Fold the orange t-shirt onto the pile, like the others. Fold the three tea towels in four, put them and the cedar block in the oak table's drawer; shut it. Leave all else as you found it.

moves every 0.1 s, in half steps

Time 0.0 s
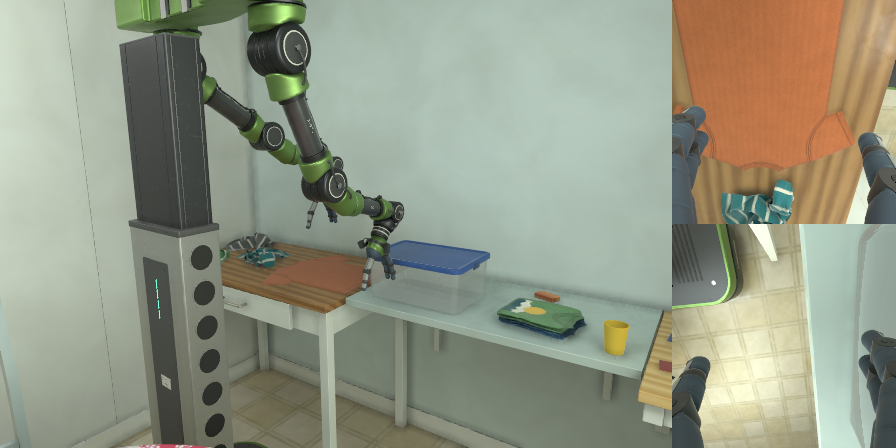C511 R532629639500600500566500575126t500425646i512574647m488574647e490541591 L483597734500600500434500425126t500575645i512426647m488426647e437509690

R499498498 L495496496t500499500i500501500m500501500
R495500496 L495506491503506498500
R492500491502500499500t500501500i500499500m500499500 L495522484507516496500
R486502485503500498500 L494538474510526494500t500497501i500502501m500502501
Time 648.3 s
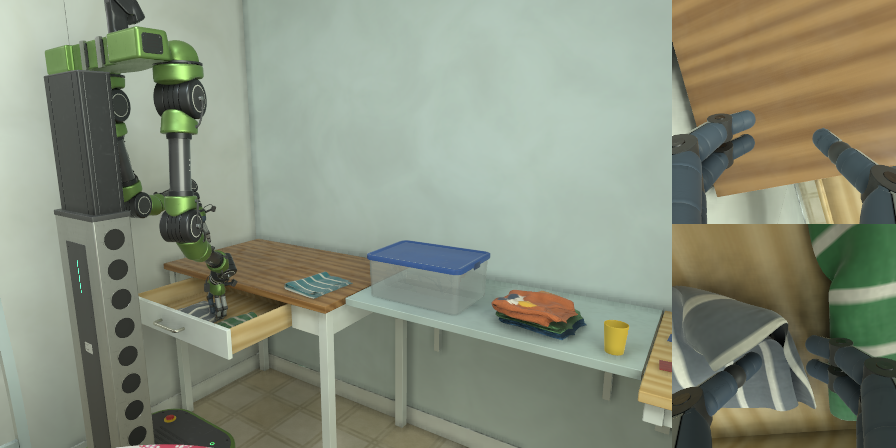C511 R379676696493599508564511424040t500471645i512528647m488528646e382572609 L348622796515594531550520416050t500534646i512467647m488467647e304571711

R510492497465500469500t500492500i500508500m500508500
R512492497469504467500t500496500i500504500m500504500
R514494503474506469500t500492500i500508500m500508500
R516494507477508469500m500506500
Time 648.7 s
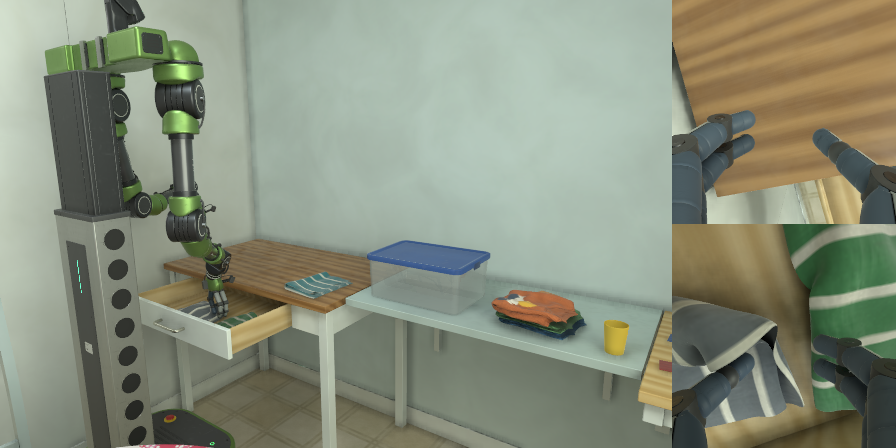C511 R382675696510599491562487423053t500464645i512535647m488534647e384573613 L348622796515594531550520416050t500534646i512467647m488467647e304571711

R518498510484508473500
R520500514490508476500
R522504513496508481500
R523506514501508486500
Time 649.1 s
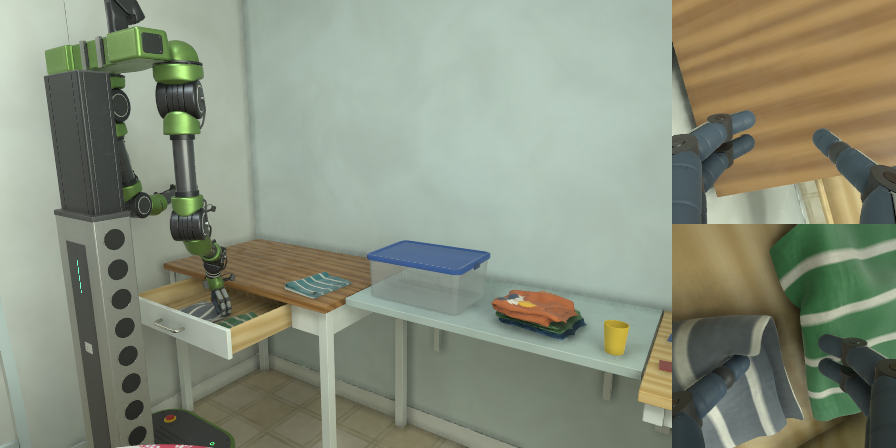C511 R385675698522596485557475422059t500461645i512537647m488537646e385573618 L348622796515594531550520416050t500534646i512467647m488467647e304571711

R523508512506508490500
R525506511508506490500
R527506510509506492500
R526504508509504492500
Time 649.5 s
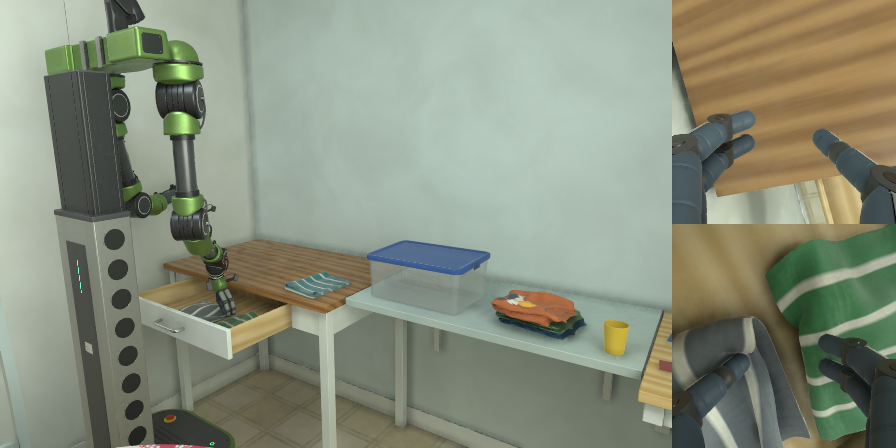C511 R390677700527595487551474418059t500461645i512538647m488538646e385573620 L348622796515594531550520416050t500534646i512467647m488467647e304571711

R517502506509504495500
hold
hold
hold
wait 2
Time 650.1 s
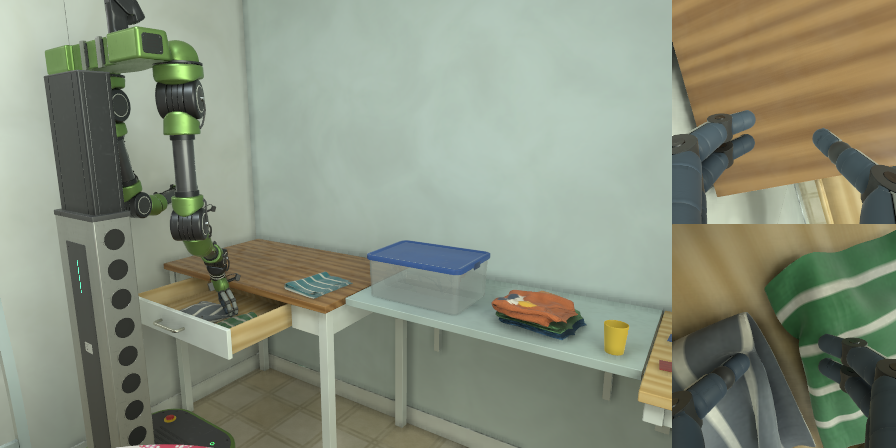C511 R391677701529595490550476417059t500461645i512538647m488538646e385573619 L348622796515594531550520416050t500534646i512467647m488467647e304571711

R499496498
R496486498497498502500
R488472500493496504500
R469456500488492507500
